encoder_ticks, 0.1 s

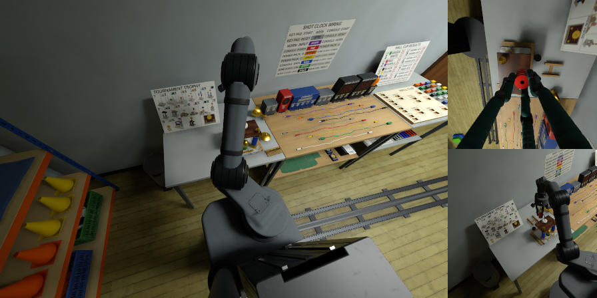R joints -27 51 31 78 -24 83 -2, 576 -100 1057, 1 0 -100, 73 68 1, 32. Torso joints 791. Base. Head -17 56. Camera 8 148 1613, 53 -16 -83, -29 -96 0
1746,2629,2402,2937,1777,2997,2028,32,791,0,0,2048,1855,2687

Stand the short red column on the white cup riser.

1804,2611,2397,2908,1759,3041,1972,28,791,0,0,2048,1855,2687
